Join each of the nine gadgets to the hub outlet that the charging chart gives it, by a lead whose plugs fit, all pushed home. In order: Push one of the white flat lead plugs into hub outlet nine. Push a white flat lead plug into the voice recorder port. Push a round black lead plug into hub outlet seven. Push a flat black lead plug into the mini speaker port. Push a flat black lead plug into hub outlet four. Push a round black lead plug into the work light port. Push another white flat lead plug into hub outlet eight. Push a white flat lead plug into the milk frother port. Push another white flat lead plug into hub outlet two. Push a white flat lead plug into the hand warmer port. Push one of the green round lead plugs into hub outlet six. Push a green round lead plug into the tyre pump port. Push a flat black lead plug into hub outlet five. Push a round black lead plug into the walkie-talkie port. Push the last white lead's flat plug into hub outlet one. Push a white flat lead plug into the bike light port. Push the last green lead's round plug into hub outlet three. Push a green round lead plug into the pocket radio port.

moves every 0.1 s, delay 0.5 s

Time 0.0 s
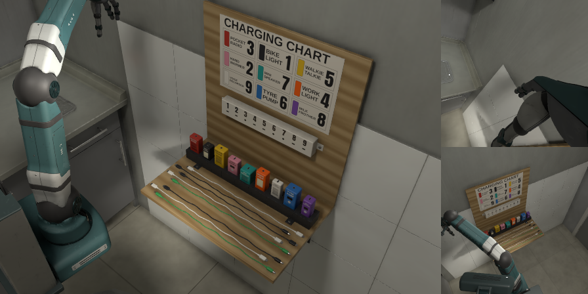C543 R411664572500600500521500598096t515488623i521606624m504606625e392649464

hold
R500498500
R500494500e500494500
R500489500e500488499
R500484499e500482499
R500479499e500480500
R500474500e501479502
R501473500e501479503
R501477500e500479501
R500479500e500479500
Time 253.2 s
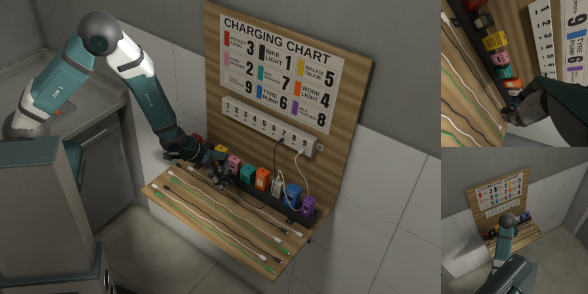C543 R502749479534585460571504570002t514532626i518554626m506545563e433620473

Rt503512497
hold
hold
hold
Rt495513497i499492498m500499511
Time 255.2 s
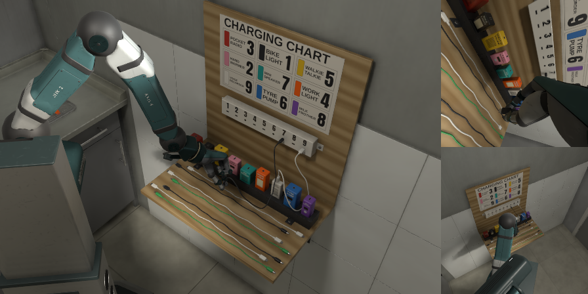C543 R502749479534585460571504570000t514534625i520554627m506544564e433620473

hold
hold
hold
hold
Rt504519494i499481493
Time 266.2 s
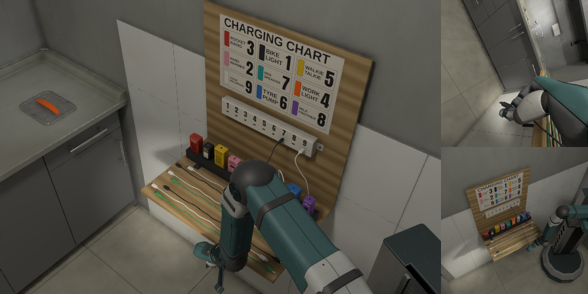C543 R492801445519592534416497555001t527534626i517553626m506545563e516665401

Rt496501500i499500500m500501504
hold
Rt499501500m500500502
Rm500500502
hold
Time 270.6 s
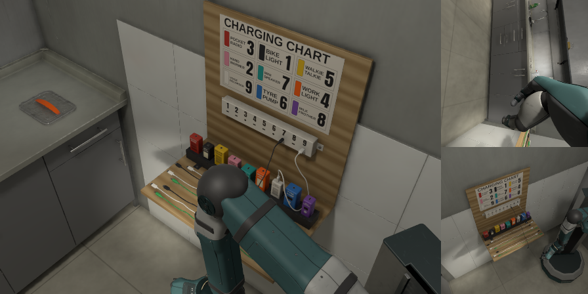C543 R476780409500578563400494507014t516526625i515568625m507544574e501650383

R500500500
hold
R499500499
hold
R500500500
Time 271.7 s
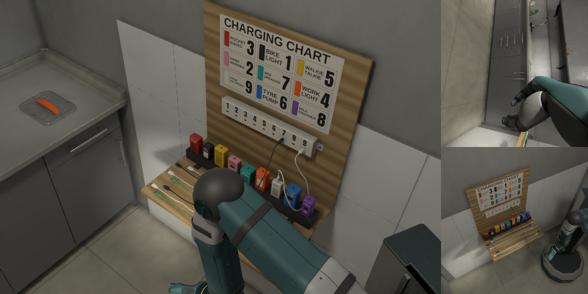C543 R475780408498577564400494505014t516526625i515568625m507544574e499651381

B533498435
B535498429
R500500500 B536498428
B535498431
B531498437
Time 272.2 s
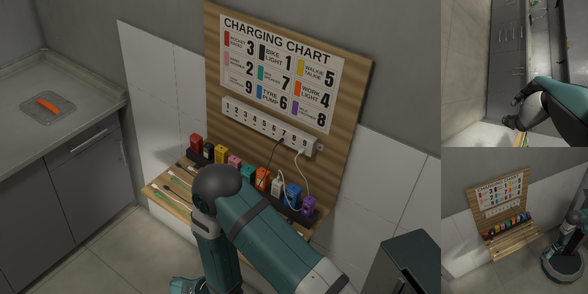C543 R476780413503577564401494513014t516526625i515568625m507544574e498651385

B526499447
B519499461
B512499476
R500499499
hold
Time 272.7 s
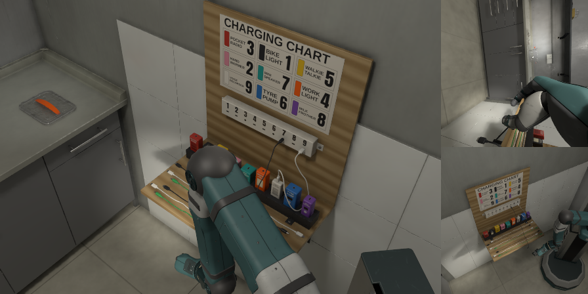C543 R481780430519577561408494538014t516526625i515568625m507544574e495651397

hold
R500500500
hold
hold
R500500500
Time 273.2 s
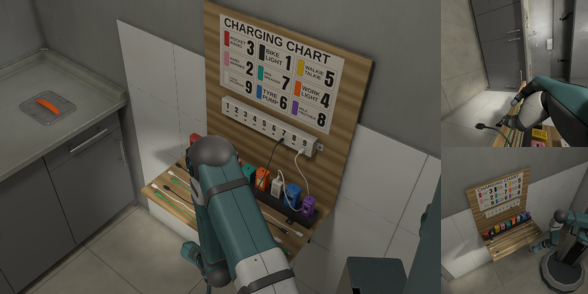C543 R485780438527577558413494549014t516526625i515568625m507544574e495651403

hold
hold
R503504506500501499500
R506507510500502499500
R505506508
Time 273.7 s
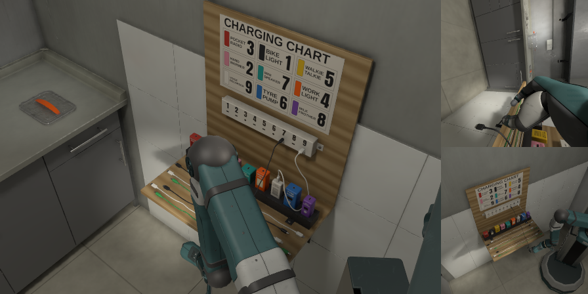C543 R485780438527577558413494549014t516526625i515568625m507544574e495651403

hold
hold
hold
R502506500501499499500
R503514499502499498500
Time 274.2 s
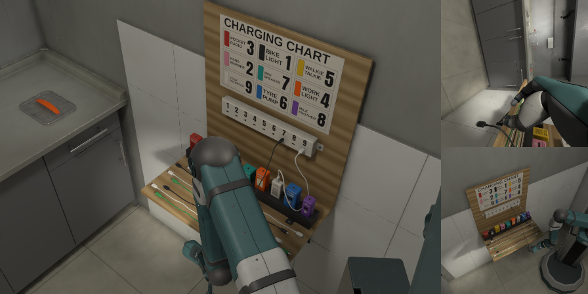C543 R487782440528577557414494550014t516526625i515568625m507544574e496652404

R505524498503499498500
R507530499504499497500
R508533498505498497500
R508531499505498497500
R508526503504499496500
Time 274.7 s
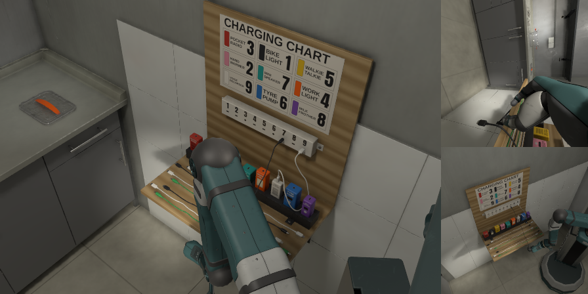C543 R488784441529576558413495549014t516526625i515568625m507544574e497654405

R509518508503500497500
R509508512502501497500
R509501513502501497500
R508498509501501498500
R509499504500501499500
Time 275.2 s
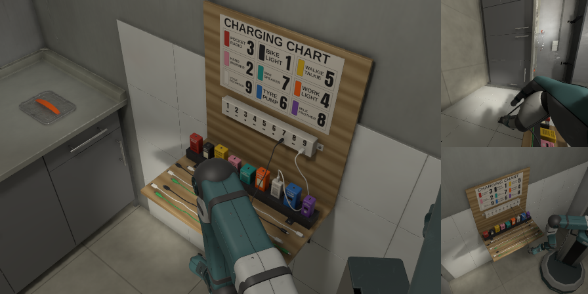C543 R491799440531570564412496547014t516526625i515568625m507544574e497672410

R508500501500501499500
R505500499
hold
hold
R501500500500500500500
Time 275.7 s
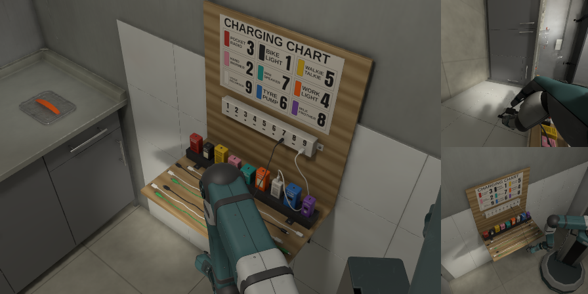C543 R496802446535566566412498548014t516526625i515568625m507544574e500677411

hold
hold
hold
hold
hold
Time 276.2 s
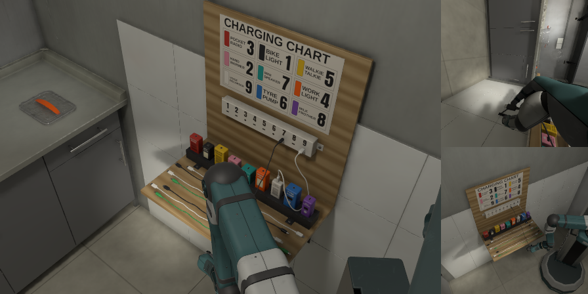C543 R498802446536566566413499549014t516526625i515568625m507544574e502677412

hold
R498498501498501502500
R496496501495503504500
R495495502494504505500
R495495502494503505500
R497497501496502503500
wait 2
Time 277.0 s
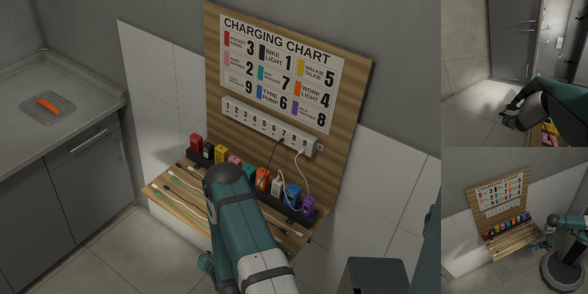C543 R498802446536567565413499549014t516526625i515568625m507544574e502677412

Rt499506500i500495500
hold
Rt499506500i500495500
Rt500506500i500494500
Rt500506500
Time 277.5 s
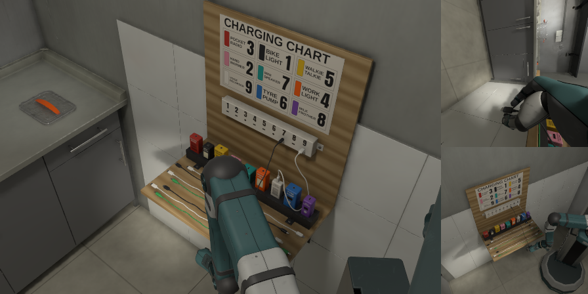C543 R496801446535574558416498554014t516526625i515568625m507544574e501672411

Rt501506500i501494500
Rt500503499i500497499
Rt501506497i501493497m500500499
Rt501510496i502489496m500500497
Rt501511496
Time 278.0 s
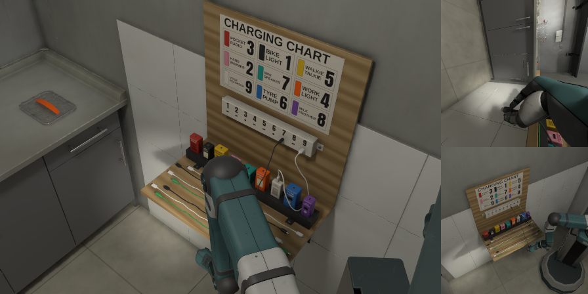C543 R496801446535574558416498553003t515534625i515561626m507544574e501672411

Rm500500497
Rm500500497
Rm500500497
hold
Rm500500497
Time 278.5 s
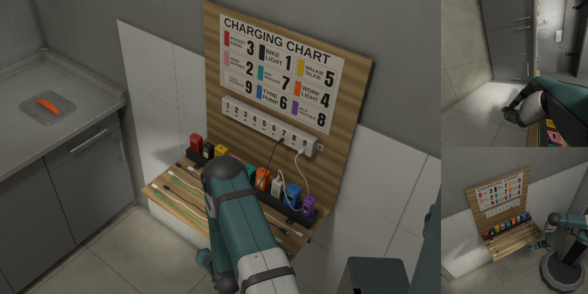C543 R496801446535574558416498553000t515536624i516559625m507544572e501672411

hold
hold
Rm500500497
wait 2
R499496499i502489496m500501498
R498490497
R496483496500499501500
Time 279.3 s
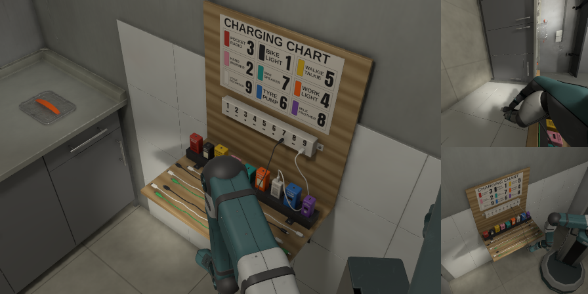C543 R496801446535574558416498553000t515536624i516559626m507544566e501672411

R496478495
R496471495
R498465497499500501500
R501459500500501501500
R507456504500502500500
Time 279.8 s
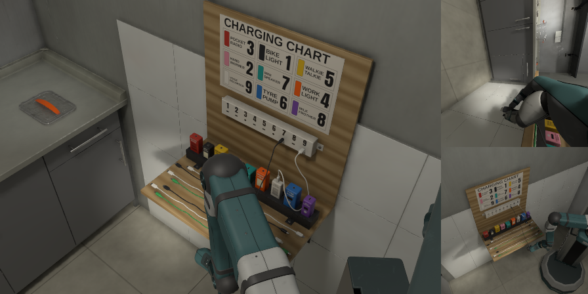C543 R495798445534574558415497553001t515536624i516558625m507545563e501670411

R517457513500505500500
R527460520500508501500
R534462525501510501500
R538464527501511501500
R539465529501511501500
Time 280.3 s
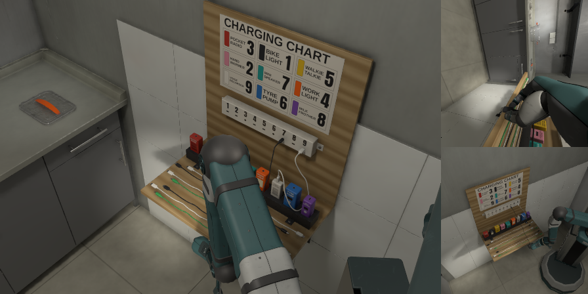C543 R494780444533575558415496553001t515536624i516558625m507545563e501653406

R540466529501511501500
R540466528501510501500t502511497
R539466527501510501500
R532472522501508501500
R524480516501505500500
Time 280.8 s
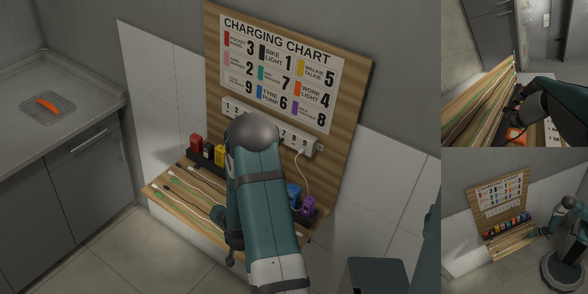C543 R510759455540575553425494566001t515536624i516558625m507545563e513633398

R513490509500503500500
R505496503500501500500
hold
hold
hold
